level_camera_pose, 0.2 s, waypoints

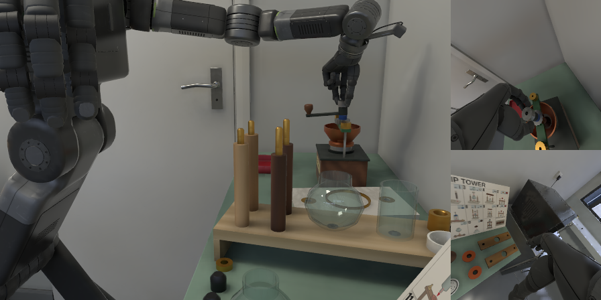R -110 28 278, 0 100 0, 36 0 -93, 96, tips 15 -12 123, 21 106 124, 4 106 125, -13 107 122, -28 104 102. L 307 147 1003, 1 100 0, 12 0 -99, 28, tips 12 -24 124, 23 -67 125, 6 -67 126, -10 -43 56, -22 -42 51. Base. Camera 377, -1 26 96, 100 3 0
R472507320500600500536500407096t500500500i500500500m500500500r500500500l500500500 L577537501501600500512500401028t500500500i500500500m500500500r500500500l500500500 B500500500

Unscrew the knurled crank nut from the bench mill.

R472507319 L576537501500600500504500400035t502503500i500497500m500493499r500504505l501503504
